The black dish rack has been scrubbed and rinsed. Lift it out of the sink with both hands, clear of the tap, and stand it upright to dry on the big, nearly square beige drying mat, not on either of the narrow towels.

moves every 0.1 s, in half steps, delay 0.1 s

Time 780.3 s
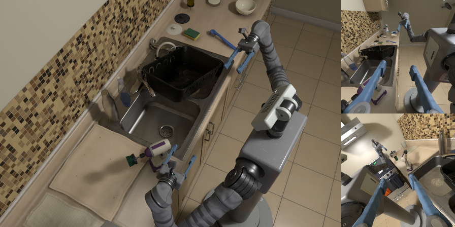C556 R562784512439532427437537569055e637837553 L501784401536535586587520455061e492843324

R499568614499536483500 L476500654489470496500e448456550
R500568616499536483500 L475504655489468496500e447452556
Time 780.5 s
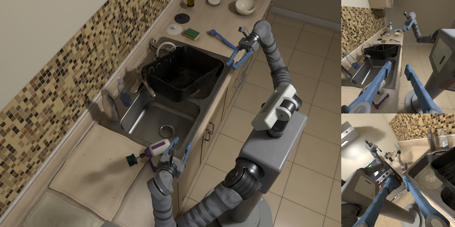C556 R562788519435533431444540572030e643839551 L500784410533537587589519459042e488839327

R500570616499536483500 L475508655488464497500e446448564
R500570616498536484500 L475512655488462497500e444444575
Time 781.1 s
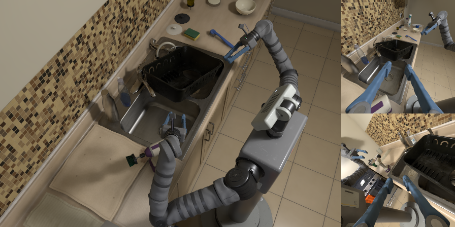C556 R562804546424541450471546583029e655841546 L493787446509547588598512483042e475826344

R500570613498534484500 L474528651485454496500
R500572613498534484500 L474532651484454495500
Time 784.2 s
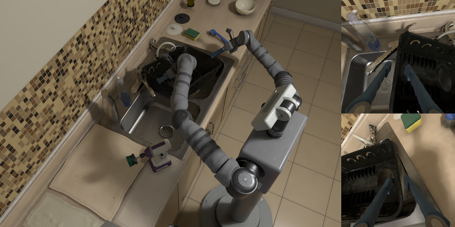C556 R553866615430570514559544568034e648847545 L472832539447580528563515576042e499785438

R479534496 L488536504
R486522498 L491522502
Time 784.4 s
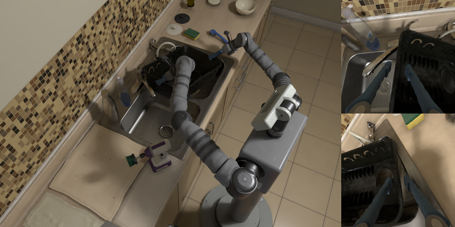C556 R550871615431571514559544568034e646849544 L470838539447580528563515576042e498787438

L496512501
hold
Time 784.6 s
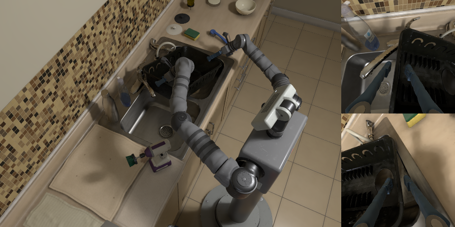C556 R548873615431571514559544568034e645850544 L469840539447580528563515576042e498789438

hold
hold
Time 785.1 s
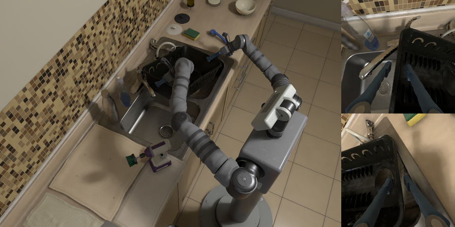C556 R548873615431571514559544568034e645850544 L469841539447580528563515576042e498789438

L500500500500500500500
L500500500500500500472
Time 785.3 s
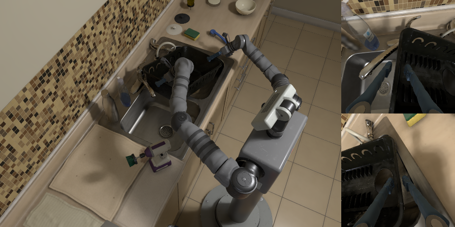C556 R548874615431571514559544568025e645851544 L469841539447581527563515576039e498789438

hold
hold
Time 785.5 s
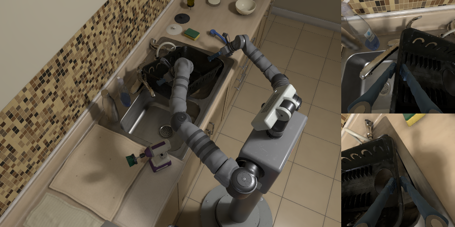C556 R548874615431571514559544567012e645851544 L468841539447580527562515577012e498789438

hold
R501492502503496500500 L510498500500500500500e502488499
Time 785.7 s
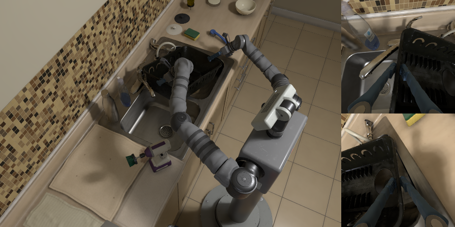C556 R548874615431571514559545567012e645851544 L468841539448581527562514577011e498789438

R505484506506494501500 L521494494501498502500e499474496
R512464516508488501500 L545484483504492502500e497460490
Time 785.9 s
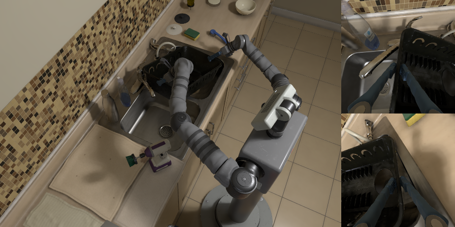C556 R548874615431571514559544567012e645851544 L468841539448581528562513578011e498789438

R518436524513480500500 L574468469510486503500
R522410526516476501500 L595452456512480503500
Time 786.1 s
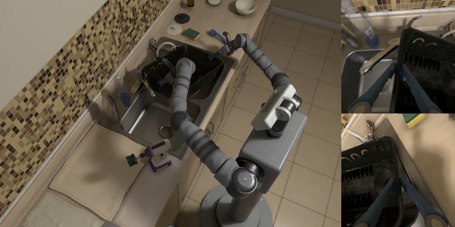C556 R549871616430570514557543570012e645850544 L472840538447580528559512580011e498787437

R523392523517474502500 L601436448512478503500e505422481
R517380512518474504500 L596422442512480503500e513406480
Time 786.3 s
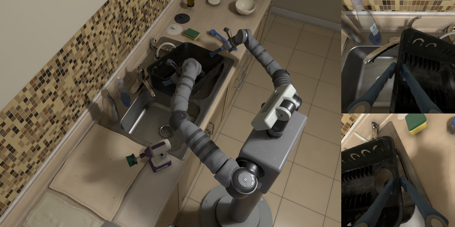C556 R551867618430570512554541573012e645845547 L477837535445579528556510583011e497783435

R509370498516476505500 L583412437511482504500
R497366482515480506500e507448522 L565404430508484504500
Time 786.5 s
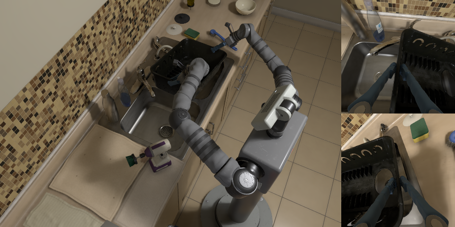C556 R553856620428569510547538579012e646840550 L486830530442577528549505587011e497776434

R485366466515482506500e502454519 L545402423508486504500
R472372451514486505500e498462517 L524402416505488504500
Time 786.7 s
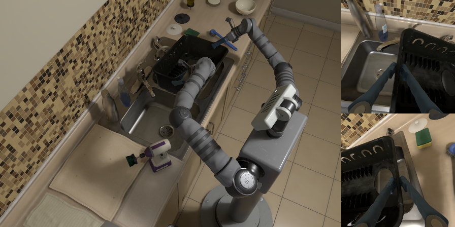C556 R552846619427568508543536583012e647835552 L491823525440575527545503589011e497769431

R463378438511488504500e492464516 L505406411504490502500
R460392435510490503500e490470513 L493416415503492500500
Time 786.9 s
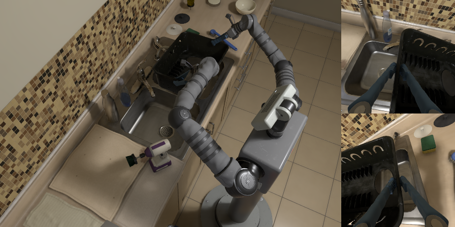C556 R551839616427567508540534585012e647832553 L492817520439574527542501591011e497763427

R461410439508490504500 L488430424501496502500
R469436453 L488450444
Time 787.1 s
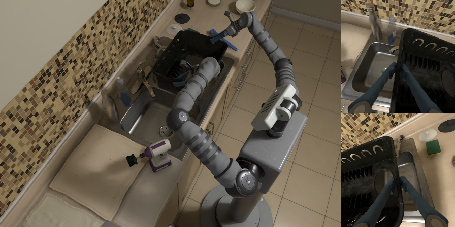C556 R548830611426567508538532586012e646829555 L492810513438574527539500592011e495757421

R480462470 L493470468498500501500
L498486484
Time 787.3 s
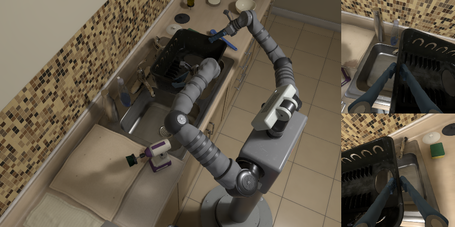C556 R545823606426566507536531588012e645827555 L491805507437573527538498593011e493754416

hold
hold
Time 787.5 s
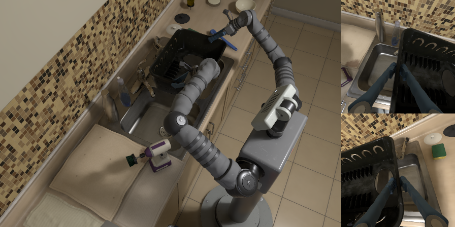C556 R544822605425566507536531588012e644827556 L490804506437573527538498593011e493753415

R499498498503498500500
hold
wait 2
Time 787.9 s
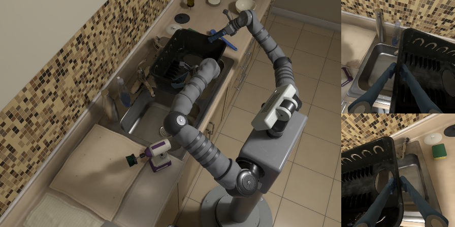C556 R544822605425566507536531588012e644826556 L490804506437573527537498593011e493753414

R489480483 L495482484498502501500
R475462464506496501500 L485466461498500501500
R456438435 L468446431500500503500
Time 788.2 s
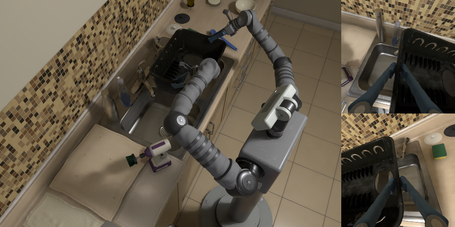C556 R544822605425566507536531588012e644826556 L490804505437573526537498593011e493753414

R442424414506494501500 L457432410501500502500
R431416399e445480514 L443426395500500503500
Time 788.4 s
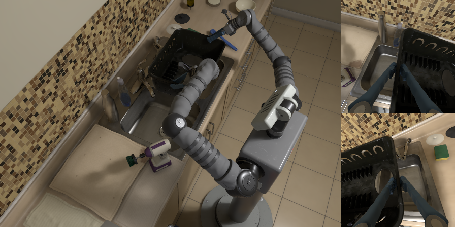C556 R541818601425566507535531588012e643825556 L488800501437573527537498593011e491751410

R425416391505494504500e432478514 L435424388500500503500
R421418387e424478512 L428426386
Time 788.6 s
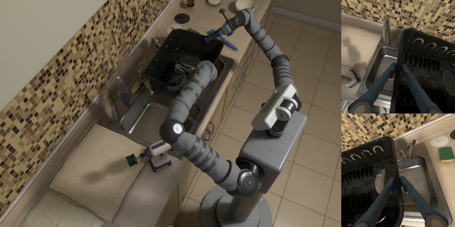C556 R536812594426566507535530589012e639823558 L484795493437573527536497593011e489749401

R420422385504496502500e417472513 L424430384498500501500
R418426382e410466511 L422434384
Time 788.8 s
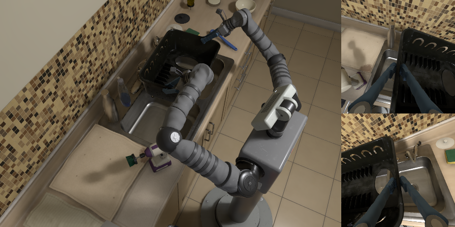C556 R530805586425566507534529589012e634821559 L479789485437572527536497593011e486747391

R415430381e405462507 L416438383
R415434381506498501500e398458502 L412442384498502501500
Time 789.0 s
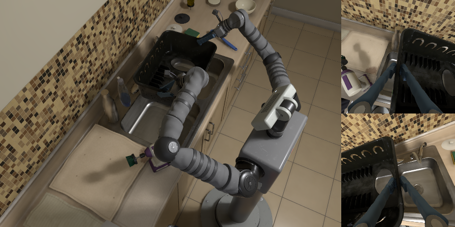C556 R524800577425566507534529589012e627819560 L472784476437572527536496593011e484746380

R412436381e396450499 L407446385500502500500
R411440379504498499500e401436495 L406452386500504500500
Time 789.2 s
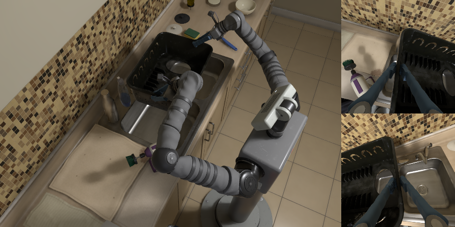C556 R517795568425566508535529589012e619816560 L466780467437573527536496593011e483747370

R411444379504498499500e408422492 L404456384500504500500
R410446378506498498500e412414487 L402462384500504500500
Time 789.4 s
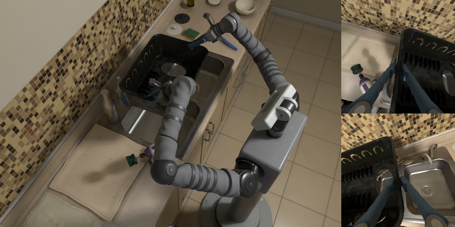C556 R512791561425566509535528589012e611812560 L460777460438573528536495593011e482749360

R410450378506500498500e413408481 L400466385500504500500
R407452377505500496500e412402474 L396472386500504500500
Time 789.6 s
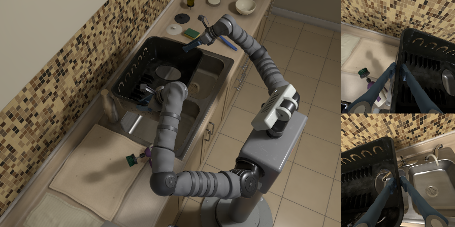C556 R504786550426567510536527589012e605805559 L451773449439573529537494593011e482751351

R406456380505500496500e408404465 L396476386502504499500
R405458379505498496500e408404455 L394480387502504499500
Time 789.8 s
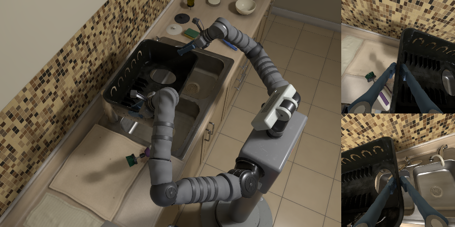C556 R497782540427567511537526589012e598798557 L443771440440574530537493592011e483755343

R404462380506498495500e408404445 L394486387502504499500
R402466381508500497500e412402437 L390490388502504499500
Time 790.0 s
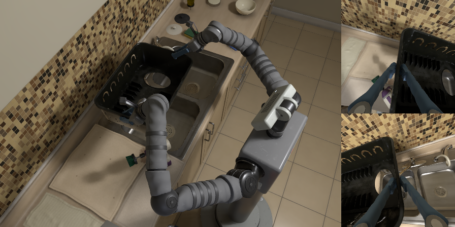C556 R489779531428568512538525589012e590790554 L435769431441574532538491592011e483758337

R402470381508500497500 L390496388503504500500
R400476382508500497500e409418416 L389502391503504500500
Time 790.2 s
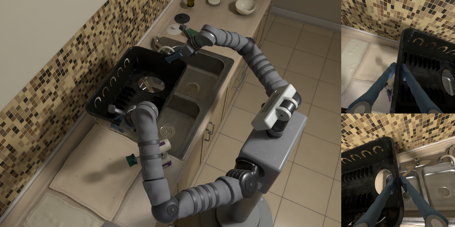C556 R484777525429569513539523589012e583783550 L428769425442575533539490592011e484762332

R399480383508500497500e410426408 L389506391503504500500
R397488385508500497500e409434401 L386512393
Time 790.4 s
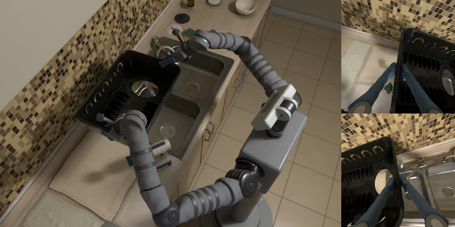C556 R474775513430570515540521589012e576776544 L417769414444575535540487591011e484765328

R396494386e415440394 L387520395501504502500
R394506390506498498500e416454390 L385528399501502502500
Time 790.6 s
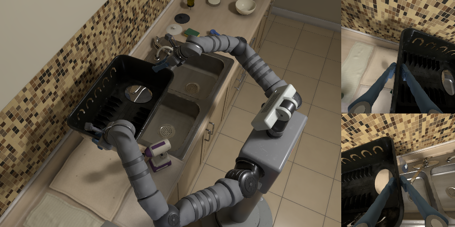C556 R466774505431570517541520589012e569771536 L409769406445575536540486590011e485767326

R392514394506498498500e417472385 L385536402501502502500
R391528399506498498500e418490382 L386546406501502502500
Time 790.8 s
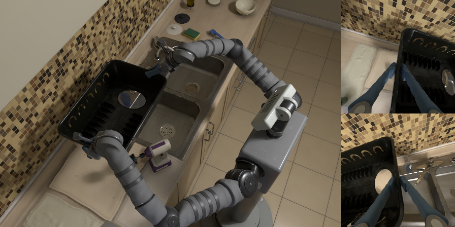C556 R460774498432571518542518589012e562766528 L402771399446575537541485590011e484769325

R390544405e425498381 L387558410
R390562415e430512388 L389572421500502503500
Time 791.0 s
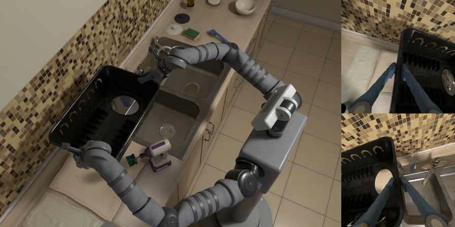C556 R452775490432571519543517589012e556765519 L393774392447575539541483590011e483771325

R394578427504496499500e435530394 L392586431
R400598441e443544408 L400602445497500502500
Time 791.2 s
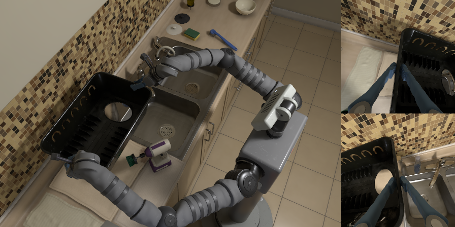C556 R441780481433572520543516589012e550765510 L382780383447575540542482589011e482773326

R408614455502496499500e449554420 L410614458
R419628466 L421624469
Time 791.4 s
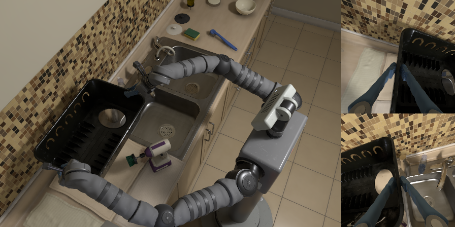C556 R435784477433572520543515589012e545768502 L376785379447575540542481589011e480775329

R433638475 L433632478494500502500
R445646481 L446640486
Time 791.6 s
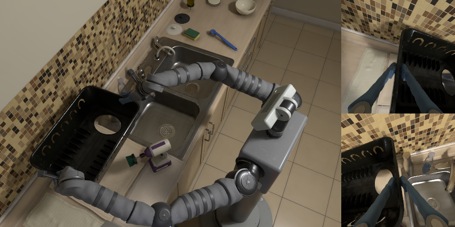C556 R427796474434572520543515589012e542772497 L368797375447575540541481589010e478778332

R458652487500496500500e479574486 L458646491
R470654490 L471650495495502504500
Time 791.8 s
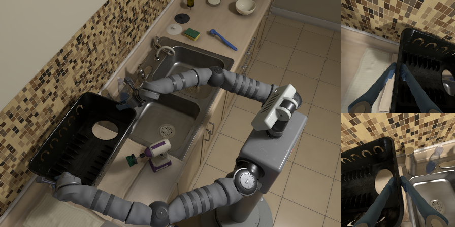C556 R422807472433572519543516589012e539778494 L363807374447576539541482590010e476782334

R481654492 L480650497
R490644493500498500500 L489638498
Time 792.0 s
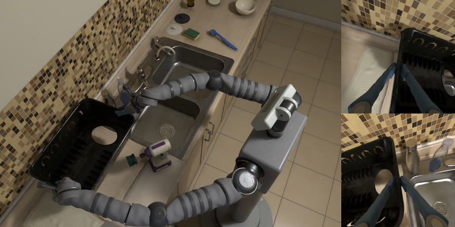C556 R420815471433572519543516589012e538784493 L361816373447576539540483590010e475787334

R496628495 L494624502
R498604497 L498600501
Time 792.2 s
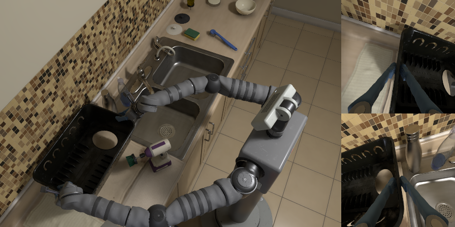C556 R418830471433572519543516589012e537790493 L359830372447576538541483590010e475792333

R500580497e498532501 L500578503
R500558497e500518500 L502556503
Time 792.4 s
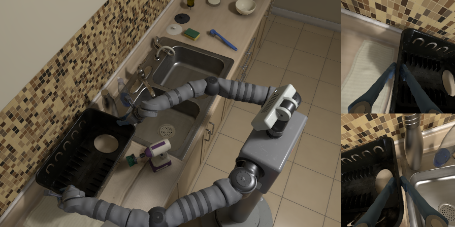C556 R418839471433572519543517589012e537795494 L358839372447576538541483590010e475796332

R502540499 L502538503
R502524499 L501520504
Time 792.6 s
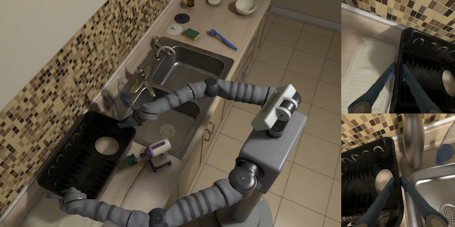C556 R417844470433572519543517589012e537797494 L358845372447576538541483590010e475798332

R500512500
R500510500502498499500
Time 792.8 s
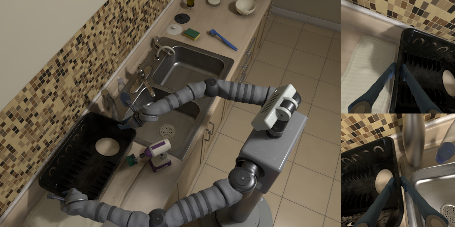C556 R418846470433571519542516589012e537797494 L358847372447576538540483590010e475799331

hold
hold
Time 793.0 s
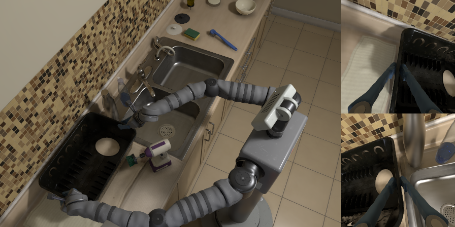C556 R417846470433571519542516589012e537797494 L358847372447575538540483590010e475799332

R501510502502498499532 L502502506497504502534
hold
hold
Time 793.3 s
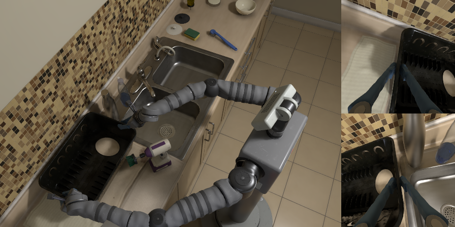C556 R417846470432571519542516589012e537797494 L358847372446575538540483590010e475799332

hold
hold
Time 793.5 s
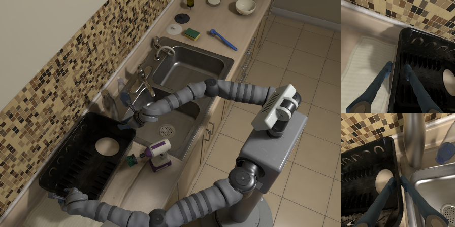C556 R418847470433571519542516589021e537797494 L358847373447575538542484590044e475799331

hold
R501498502 L502496499
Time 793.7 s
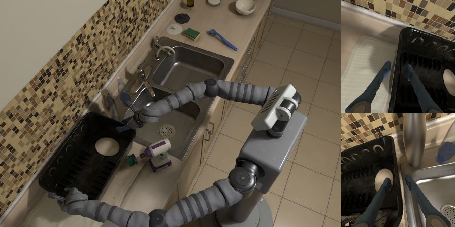C556 R418847470433571519542516589044e537798494 L358847373446575538542485589045e475799331

R510486497 L509484496
R521466491 L520464490
